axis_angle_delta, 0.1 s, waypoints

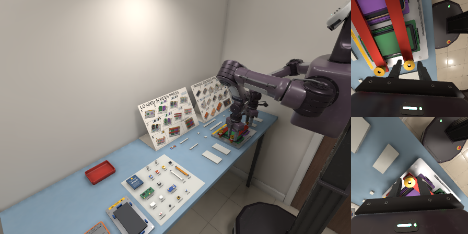R 409 -184 62, 0 0 -100, -74 67 0, 42. L 410 36 63, 0 0 -100, -94 33 0, 42. Base. Camera 3 959 774, 60 -61 -51, -72 -70 -1

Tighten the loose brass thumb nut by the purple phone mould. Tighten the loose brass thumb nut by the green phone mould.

right position: 0.0 0.0 0.0; rotation: -0.07 -0.16 0.98 0.8
left position: 0.0 0.0 0.0; rotation: -0.01 -0.03 1.00 0.6
base: 0.0 -0.1 0.0
